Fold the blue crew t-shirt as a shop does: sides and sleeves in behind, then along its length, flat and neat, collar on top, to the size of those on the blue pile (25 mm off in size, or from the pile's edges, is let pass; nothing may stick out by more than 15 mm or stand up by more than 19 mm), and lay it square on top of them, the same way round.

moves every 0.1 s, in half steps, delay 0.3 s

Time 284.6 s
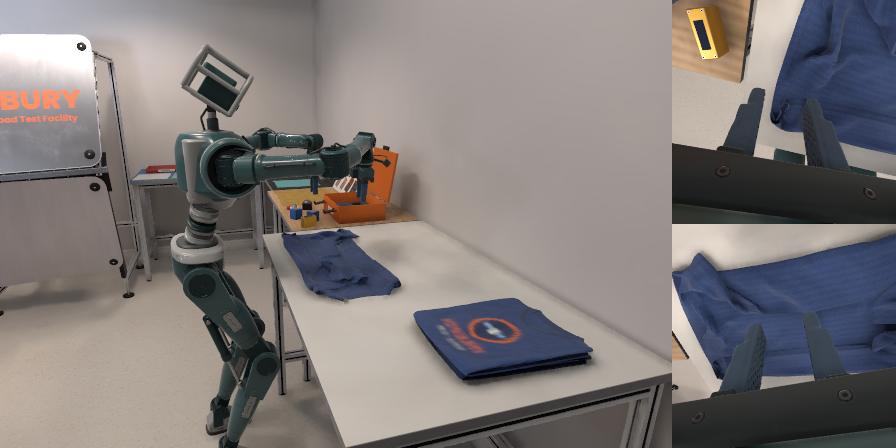C516 R522589636496599515528516405033e497544557 L475596699498600507528507404034e416544741

R519492429492500498500 L529488506497500499500
R521492428493500500500 L531490505
R521492428493500500500 L531490505497500499500
R518494427494500497500 L531490505496500498500
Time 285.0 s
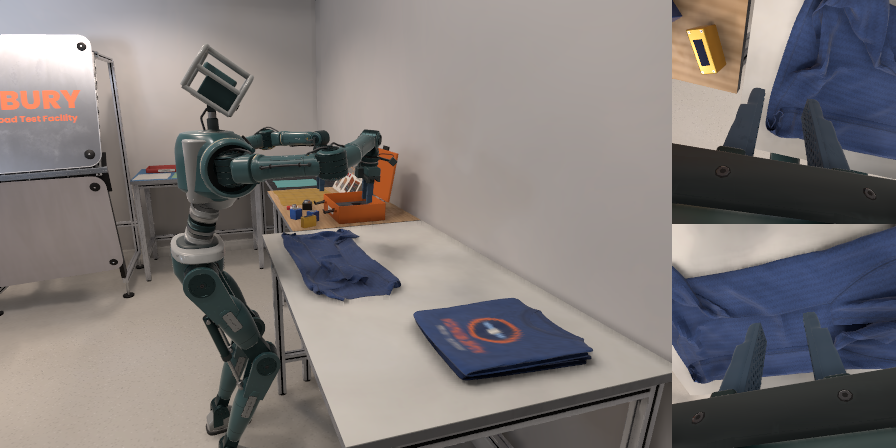C516 R527586618498599510528510405033e494543545 L482593701499600504528505404034e420543738

R519496429494500497500 L531492505
R521496428493500500500 L531492505497500499500
R520496426493500500500e482492464 L533494504
R518498432495500499500 L530496503499500498500
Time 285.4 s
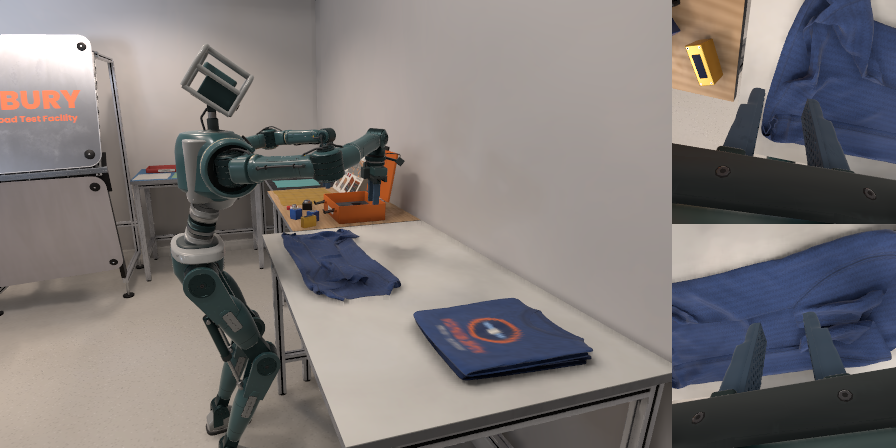C516 R531585604499600506528506404033e492543538 L488591702499600502528502404034e423543736

R510500457496500498500 L517498502
R503500485497500499500
R500500500 L501500502
hold
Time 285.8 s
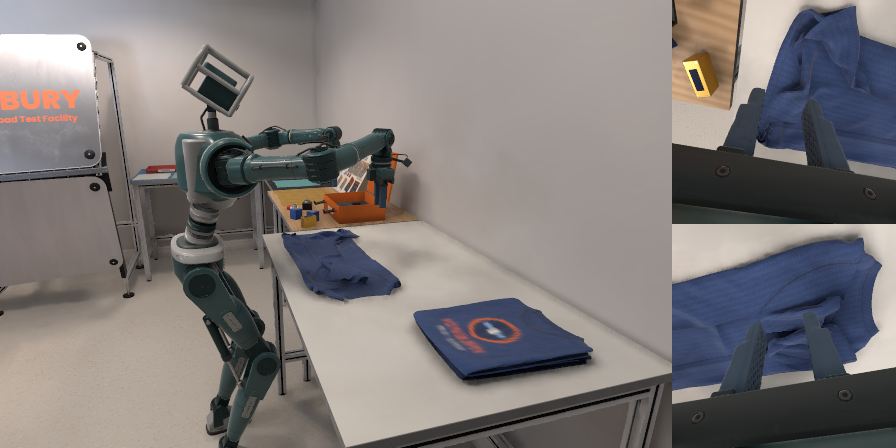C516 R535584587500600501528501404033e487542529 L495589703500600500528500404034e427542733

hold
hold
R494510494500486500518 L491506501500512500500
R487522489500474500500 L484512500500524500500
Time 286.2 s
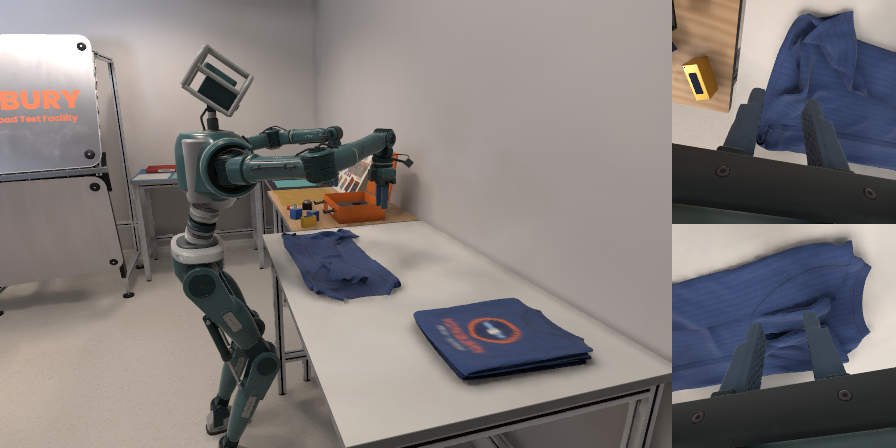C516 R535584587500600500529500404033e488542530 L496589703500600500528500404034e427542733

R486526487500470500500 L480516498500530500500
R486526487500470500500 L479516496500532500500
R486526487500470500500 L479516496498530501500
R486526487500470500500 L479516496498530501500
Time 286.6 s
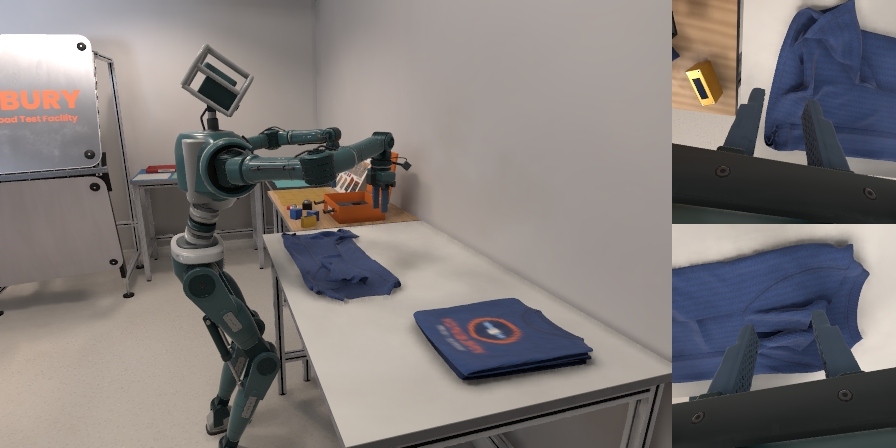C516 R534587585500600500540500408051e487543528 L493591703500600500517500401034e426543734

R486526487500470500500 L479516496500530500500
R487526489500470500500 L478516494500530500500
R487526489500470500500 L477516492500530500500
R487526489501470502500 L475516493500530500500
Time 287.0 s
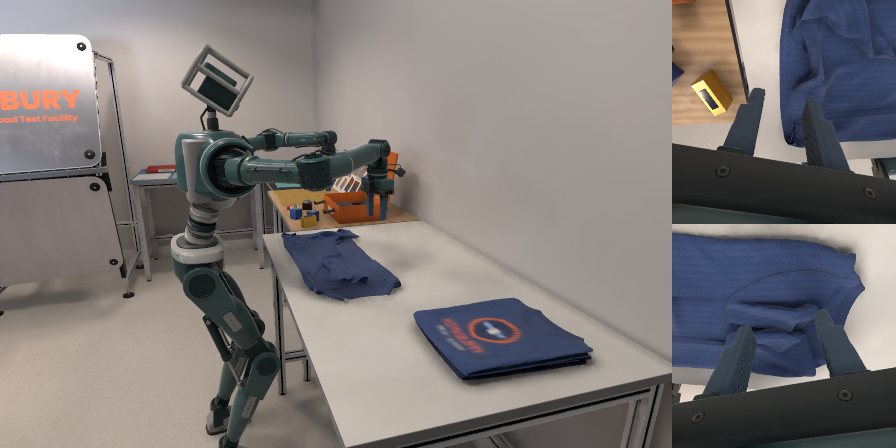C516 R531593582500600500560500420051e484545524 L489594702500600500494500400034e423545737

R485526490501470502500 L475518493500530500500
R485526490500470500500 L475518493500530500500
R484526493502470499500 L475518493500530500500
R487526494502472499500 L475518493501528502500
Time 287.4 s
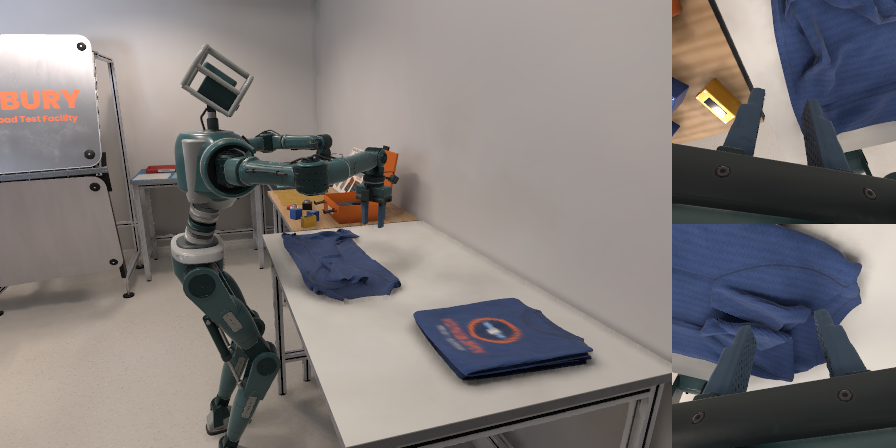C516 R528599580500600500577500436051e482548521 L484598700501600500471500404034e420547739

R487524494500472500500 L474518492499528503500e486500508
R487526494500470500500 L472518491498530501500
R486526492500470500500 L472516491500530500500
R486526492500472500500 L471518489500530500500
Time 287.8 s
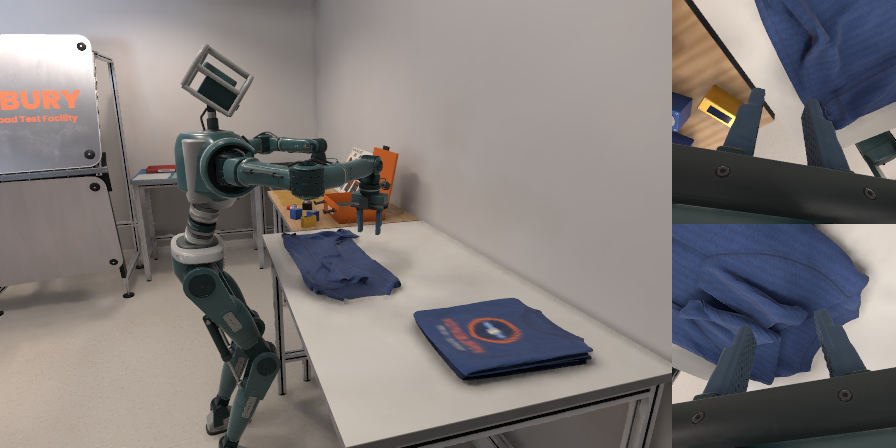C516 R525604578500600500589500454051e480550518 L478602699500600501451501413034e417549741

R487526494500472500500 L470518488500528500500
R488526495500472500500 L470520488500528500500
R485526495500470500500 L470520488500530500500
R485526495500470500500 L468520489498530501500
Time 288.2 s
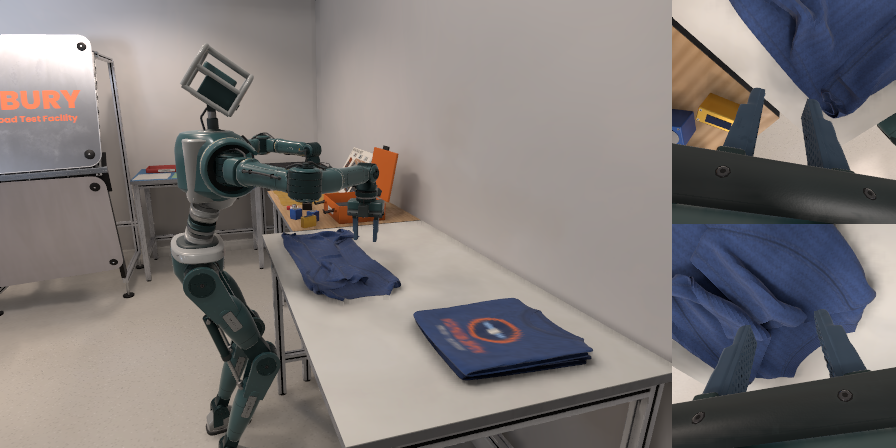C516 R522610577500600500597500475051e478551516 L472606697500600500432500426034e413549743

R488524495500472500500 L467520487498528501500
R488526495501472502500 L466520485500528500500
R488526495500472500500 L466520485500528500500
R487526494500472500500 L465520483500528500500
